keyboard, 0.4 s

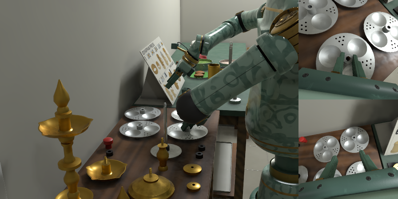R 70 429 1420, -63 77 10, 16 0 99, 60. L 128 563 1266, -32 79 52, 85 0 53, 21. Base. Camera 593, -1 33 94, 100 4 0

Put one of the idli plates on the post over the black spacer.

L> a1 r14 s1 x9
